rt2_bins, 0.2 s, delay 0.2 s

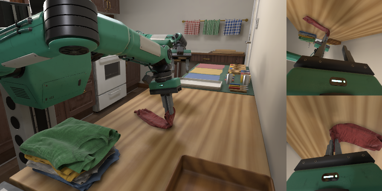R 561 91 58, 22 -2 -97, -97 8 -22, 6. L 527 343 168, 28 -76 -58, 94 35 0, 57. Base. Camera 773 -576 352, -41 85 -32, 90 43 -1

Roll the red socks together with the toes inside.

0 123 128 125 126 108 117 243 128 128 128 128 128 128 124 128 128 128
